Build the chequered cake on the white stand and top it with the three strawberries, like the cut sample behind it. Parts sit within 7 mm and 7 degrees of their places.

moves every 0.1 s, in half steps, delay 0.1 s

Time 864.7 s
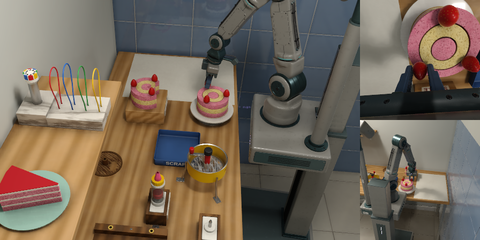C542 R538781626485599501493500400028e591652601

R498512501
R498512501
R500510500
R500504500500500500509
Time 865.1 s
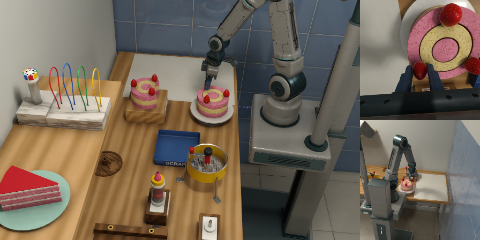C542 R538784626485599501493500400028e590652603

hold
hold
hold
R500484500
R500464500
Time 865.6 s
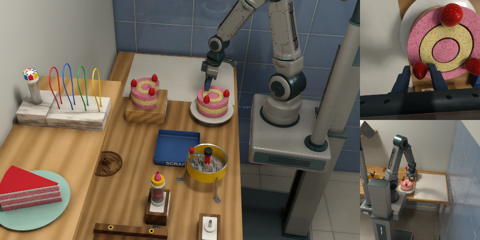C542 R538784626485599501493500400037e589653603

R500432500
R500410500
R500400500
R503408501
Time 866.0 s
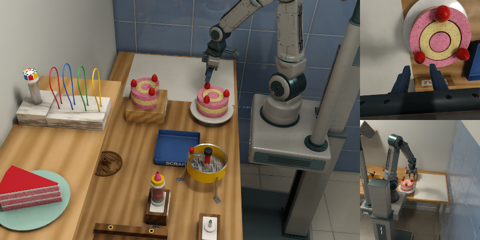C542 R538769626485599501493500400037e597649594

R501432502
R500456500
R498480501
hold
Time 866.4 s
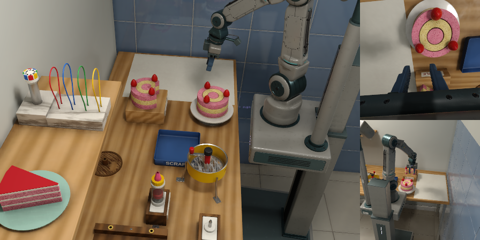C542 R538757626485599501493500400037e605647585

R500500500
hold
hold
hold
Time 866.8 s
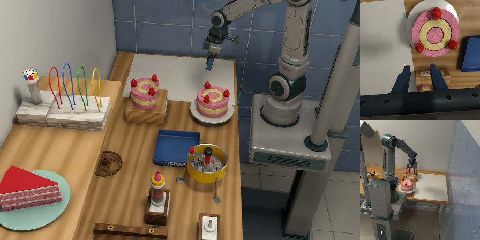C542 R538756626485599501493500400037e605647585

hold
hold
hold
hold
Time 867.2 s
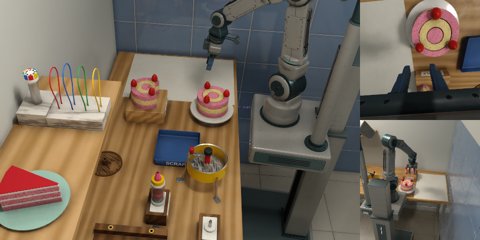C542 R538756626485599501493500400037e605647585

done
